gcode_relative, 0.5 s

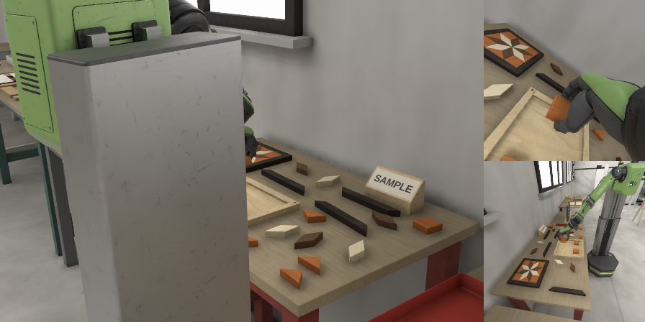R 428 -660 130, -2 -5 -100, -20 -98 6, 47, tips 15 16 124, 24 78 125, 6 78 125, -10 43 56. Base. Camera -685 408 683, 67 -65 -34, -70 -71 -4

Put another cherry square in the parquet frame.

G91 G1 X17.6 Y-13.3 Z10.7 A1.2 B-1.1 C1.3 S32.2
